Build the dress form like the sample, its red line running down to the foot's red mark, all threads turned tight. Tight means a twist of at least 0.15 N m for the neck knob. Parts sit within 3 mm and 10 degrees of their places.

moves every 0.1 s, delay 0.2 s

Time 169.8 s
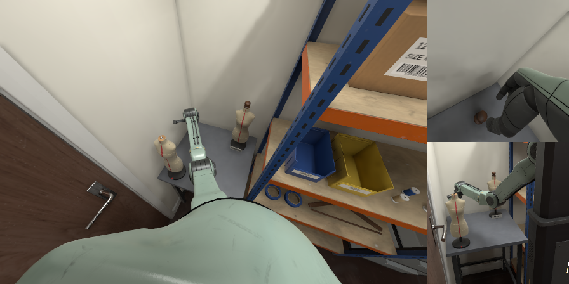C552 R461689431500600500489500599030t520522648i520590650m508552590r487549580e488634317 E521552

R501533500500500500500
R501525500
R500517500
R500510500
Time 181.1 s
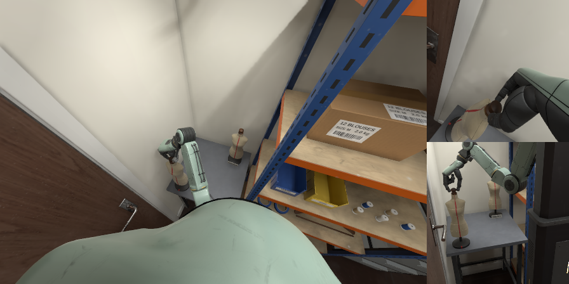C552 R440673357500600500406500535018t520531649i521582651m508553578r487551570e493658280 E521552

Rt487510500i511491500m500500502r500500502
Rt497510500i503491499
Rt506512499i496489498m500500501
Rt510512499i493488497m500500501r500500501
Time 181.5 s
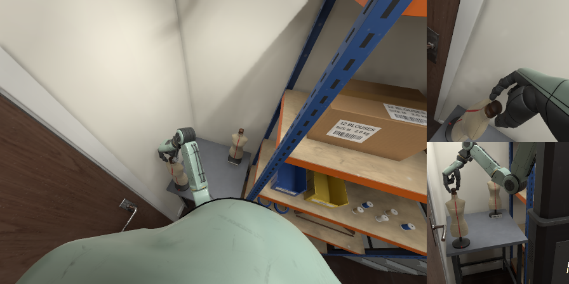C552 R440673357500600500406500535010t500536649i539576651m508553581r487551573e493658280 E521552

Rt510506500i494492498
Rt511505500i495493498m500500501
Rt511505499i494493497
Rt512506498i493493497
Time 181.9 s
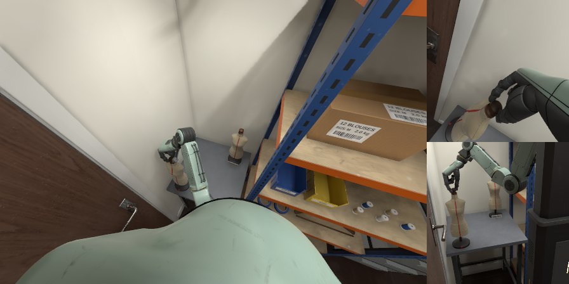C552 R440673357500600500406500535002t503542649i537571651m508553583r487551574e493658280 E521552

Rt513507498i492493497
Rt513508498i492492497r500500501
Rt513510497i493491497m500500501
Rt511511497i494490497
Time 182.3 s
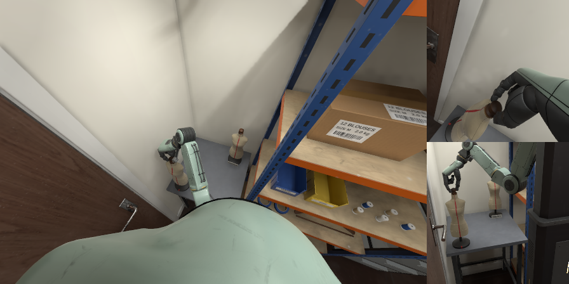C552 R440674357500600500406500535009t509536649i531576651m508553583r487551574e493658280 E521552

Rt509512497
Rt504499500i497501500
Rt502496499i499504499
Rt500496499i500505499
